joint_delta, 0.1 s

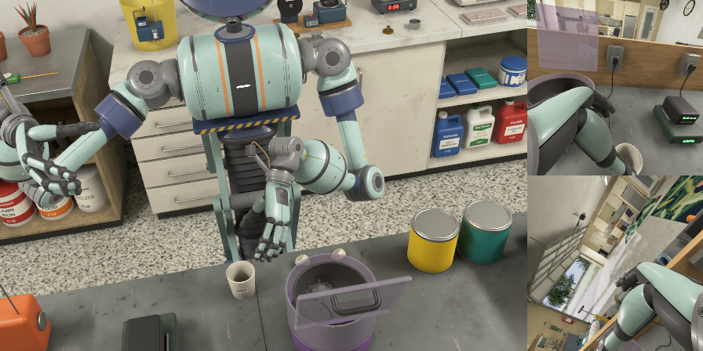R joints 50 51 6 109 -93 71 -90, 536 -297 1442, 25 97 -3, 96 -25 -15, 96, tips 15 -12 123, 21 106 124, 4 106 125, -13 107 122. L joints 26 13 -46 136 7 -95 83, 433 -43 1068, 13 -62 -77, -98 -20 -1, 93, tips 15 7 124, 21 -101 125, 4 -101 126, -13 -101 122. Torso joints 497. Camera 1256 -70 1925, -77 7 -64, 15 98 -8

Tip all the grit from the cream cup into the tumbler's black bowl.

R498500501501500500500500 L538495509515531456512501t500500500i501500500m500500500r500499500
